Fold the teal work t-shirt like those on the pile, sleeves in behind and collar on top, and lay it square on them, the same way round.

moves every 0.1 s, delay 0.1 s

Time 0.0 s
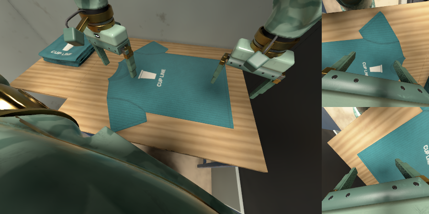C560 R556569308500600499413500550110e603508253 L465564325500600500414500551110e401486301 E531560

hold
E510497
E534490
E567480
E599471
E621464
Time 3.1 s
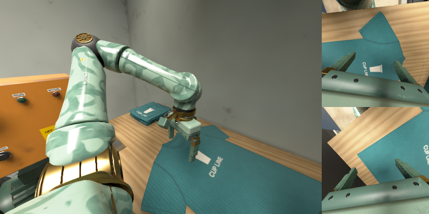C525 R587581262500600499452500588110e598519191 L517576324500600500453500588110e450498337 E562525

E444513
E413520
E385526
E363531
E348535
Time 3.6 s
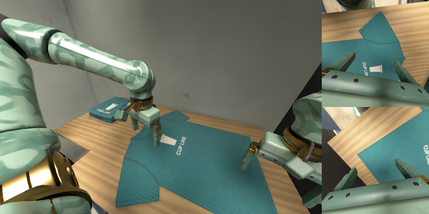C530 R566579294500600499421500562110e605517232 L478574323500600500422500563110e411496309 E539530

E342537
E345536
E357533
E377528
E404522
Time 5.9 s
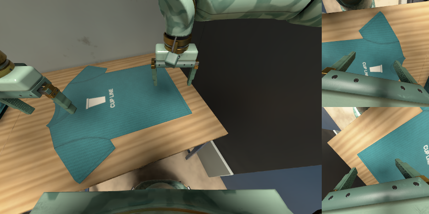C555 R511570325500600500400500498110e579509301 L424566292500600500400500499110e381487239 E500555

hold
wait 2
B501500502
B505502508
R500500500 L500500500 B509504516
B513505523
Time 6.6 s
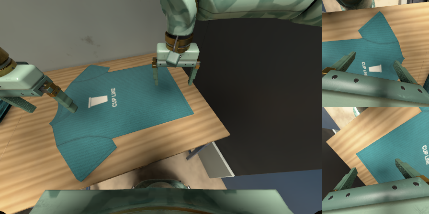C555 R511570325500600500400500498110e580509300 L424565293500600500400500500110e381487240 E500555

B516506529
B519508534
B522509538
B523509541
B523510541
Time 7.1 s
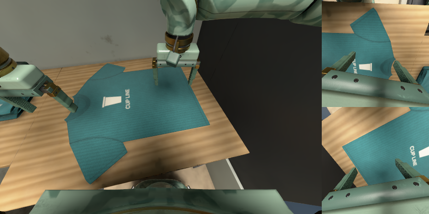C555 R511570325501600499400501498110e579509301 L424566293500600500400500500110e381487239 E500555

B522510540
B521509538
R500499499 B519507534
B516506528
B513505522
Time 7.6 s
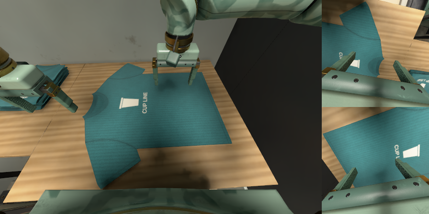C555 R511570325501600499400501498110e581509299 L424566293500600500400500500110e381487239 E500555

B509503515
hold
hold
hold
hold
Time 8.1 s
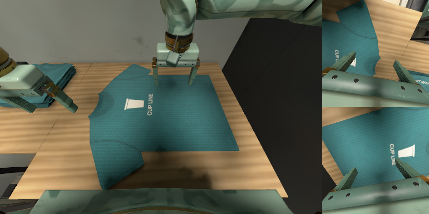C555 R511570325500600500400500498110e579509301 L424565293500600500400500500110e380487239 E500555

hold
hold
L499499499
L495499499501500500500
L492498499501500499500
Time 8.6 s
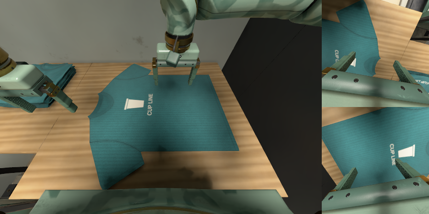C555 R511570325500600500400500498110e579509301 L423565293500600500400500500110e380488238 E500555

L489498499502501498500e494506488
L486498499502501498500e492508484
L484499497502501498500e490512483
L482501497502502497500e488516481
L482502497503504496500e487520480
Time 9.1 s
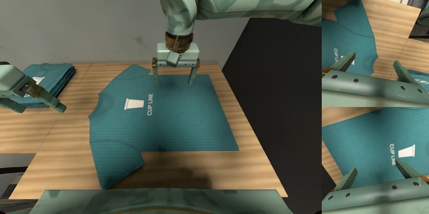C555 R511570325500600499400500498110e579509301 L416565292505600504400505502110e376492232 E500555

L483505496503506496500
L486507496503507495500
L489510496503508495500e487530486
L492512497503511495500e486535489
L496514499503514495500e488536496
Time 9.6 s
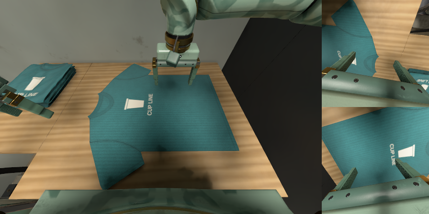C555 R511570325500600500400500498110e579509301 L408570290517598509403515518110e367510220 E500555

L501516501502516495500e489536502
L506517503503518495500e491536507
L510516505503520496500e492534512
L514515507504522497500e494532517
L516514508504524499500e496527523
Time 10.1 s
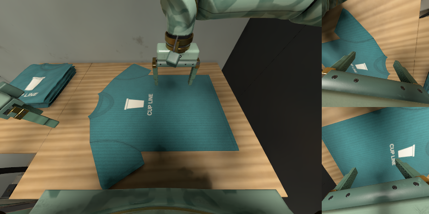C555 R511570325500600500400500498110e579509301 L412579293529596506418521553110e363530225 E500555

L516512509504525501500e498520526
L516509510504525502500
L515507510504525504500
L513505510504525505500e503508530
L511504509504523506500e504500528
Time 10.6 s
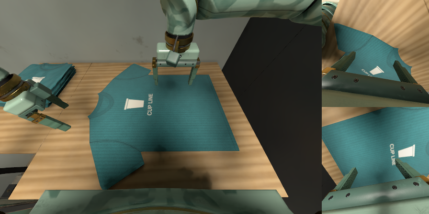C555 R511570325501600500400501498110e579509301 L420584298525597500452513587110e363538241 E500555

L508502509504522508500e504493525
L505500509503520508500e505490523
L502499508503518508500e506488520
L500498506503516508500e506489517
L499497506502513508500e504490513
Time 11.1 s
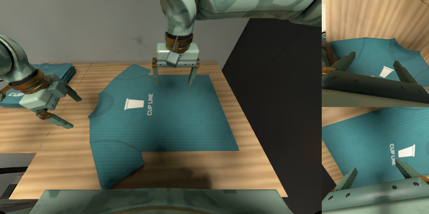C555 R511570325501600500400501498110e579509301 L422584303510600499486502599110e366533252 E500555

L498497505501510507500e504490511
L498498504501508505500e503491507
L498498503501506504500
L499498501501503503500
L500499500
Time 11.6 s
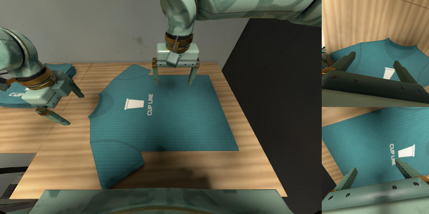C555 R511571325501600500400501498110e579509301 L421583306500600500500500600110e367529257 E500555

L500499500500500500500
hold
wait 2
R500499499
R498499498499501502500
R496500496498502504500e503501499
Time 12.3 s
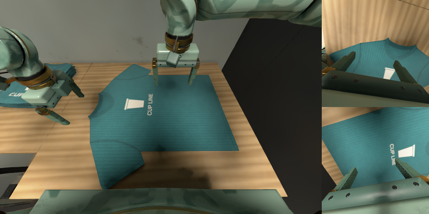C555 R511570325500600499400500499110e580509301 L421583306500600500500500600110e367529257 E500555

R494500494497502506500e505501499
R491498492496503508500e504501499
R489497490494505510500e506501498
R487496489493507512500e508502498
R484494488492508514500e510501496
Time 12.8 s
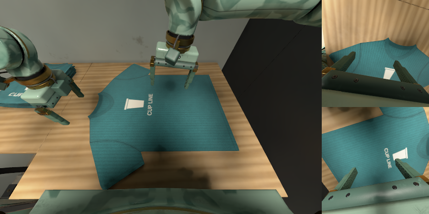C555 R506570321485599491401486506110e583510300 L421583306500600500500500600110e367529257 E500555

R481491487490510517500e512503498
R478486487488512519500e514504497
R477481487486515520500e515503496
R476476489484517521500e516503495 Le500500501
R476471493482520523500e518504495
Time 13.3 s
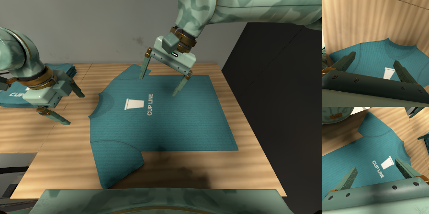C555 R496564315455587480413462531110e588511299 L421584306500600500499500600110e367530257 E500555

R478465499480523524500e519505494
R481459505477525525500e519504493
R485457512475527525500e519506493
R492455521472529525500e520508492
R500456530470531525500e520507491
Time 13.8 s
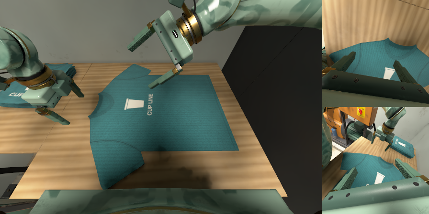C555 R484542317412545485464458584110e600513294 L421583306500600500500500600110e367529257 E500555

R508459537468533524500e520507490
R518465544466534523500e520508489
R528475549464535523500e520508489
R538486550463535522500
R547500550462536520500
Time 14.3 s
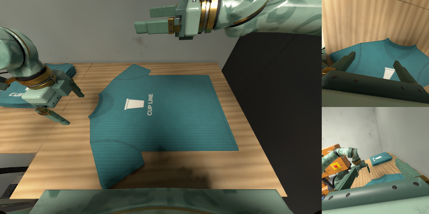C555 R493524340405508531532519593110e610516288 L421583306500600500500500600110e367529257 E500555

R553511545461536518500
R558524537461535517500e517508486 L500500499
R561534527461535515500e517510486
R562544515461534513500e516508485
R560549502462533511500e516506484
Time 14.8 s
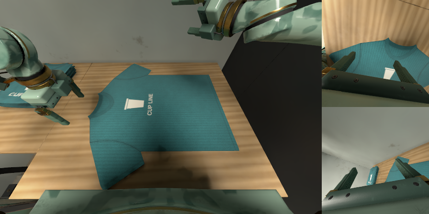C555 R523536361439525575557580520110e619520280 L421583306500600500500500600110e367529256 E500555

R557552490463531508500e514506485
R552552479464528506500e512507486
R547550469466526504500e511505486
R546547461467524502500e510504486
R546540455469522501500e510506486
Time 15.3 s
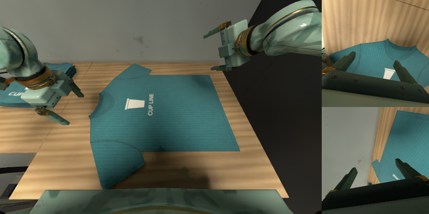C555 R552563350474570567536571440110e628523271 L422584305501600499500501600110e369529256 E500555

R507499495500500501500 B500500500
hold
B500500501
R509499496500501501500 B500500502
hold
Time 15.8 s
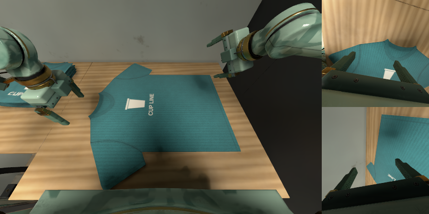C555 R551563350474571566535570438110e627523272 L422584305501600500500501600110e369528255 E500555

R505499498500500501500 B500500499
B500500498
R505499499 B500500499
R504500498
R501500498
R498500498
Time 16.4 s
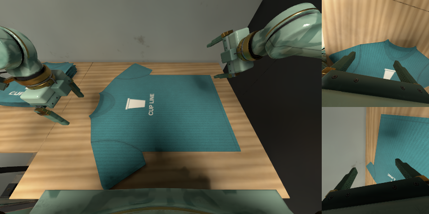C555 R551564350475571566535570438110e627523273 L422583305501600500500500600110e369529256 E500555

R496500499
hold
R504501502 B500500500
hold
hold
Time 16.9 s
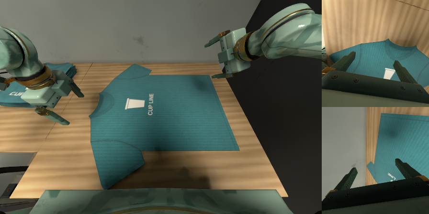C555 R549563350474571566535571438110e626523274 L421583306500600500500500600110e369529257 E500555

R503501502
R501502504498502500500
R498503506496505500500
R495503508494507500500
R493503507493509500500
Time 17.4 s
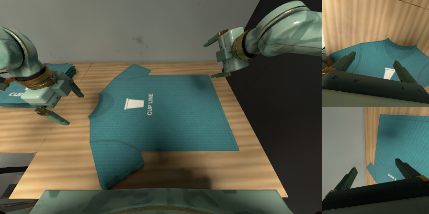C555 R547565351477573564532568434110e620521278 L421583305500600500500500600110e367529256 E500555

R493505506492511500500
R495507505491511500500
R496507503491511500500
R497507501491511500500
R499507500491511500500
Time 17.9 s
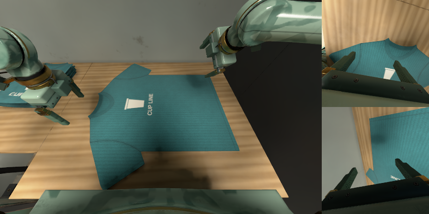C555 R545568354490583555517556419110e611516287 L421583305500600500500500600110e367529257 E500555

R500508499491511500500
R500508498492511500500
R500508497490508500500
R501509494488504500500
R504510491487502500500
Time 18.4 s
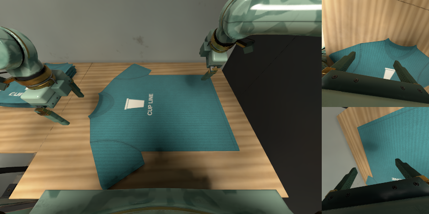C555 R545572354499591542501542409110e606514290 L421583305500600500500500600110e367529257 E500555

R506511487486501500500
R507512483486500500500
R509512480486499500500
R510511479486500500500
R510511480488500500500
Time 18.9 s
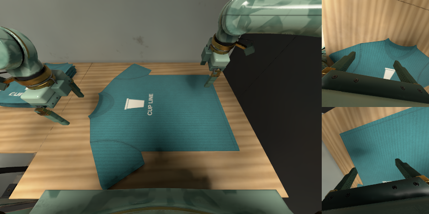C555 R549579345499599514500514401110e605516291 L421583305500600500500500600110e367529257 E500555

R508509483490500500500
R506506488493500500500
R504503493496500500500
hold
R501499499
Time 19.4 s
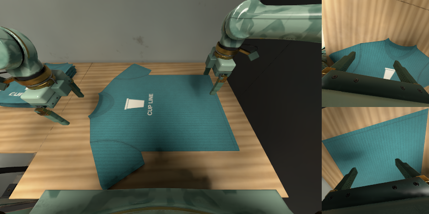C555 R552583339499600501500501400110e607517291 L421583305500600500500500600110e367529257 E500555

hold
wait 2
E503499
E517495
E544487
E576477
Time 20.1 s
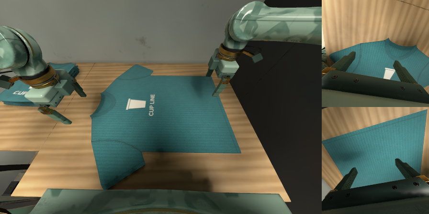C554 R559583335499600501493501400110e610517283 L426583310500600500506500600110e369529265 E504554

E607467
E631460
E646455
E651454
E645455
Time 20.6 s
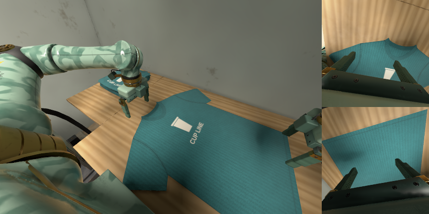C542 R611587271500600501431501427110e617521199 L493587337500600500568500573110e420533339 E543542

E629460
E604468
E571478
hold
hold
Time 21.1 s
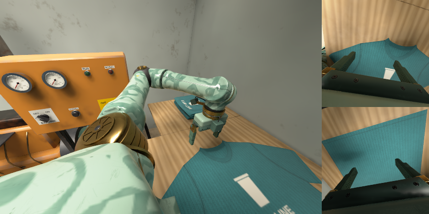C532 R616591208500600501404501473110e585524143 L548591325500600500596500528110e487536364 E574532

hold
hold
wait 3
E494502
E477506
E449513
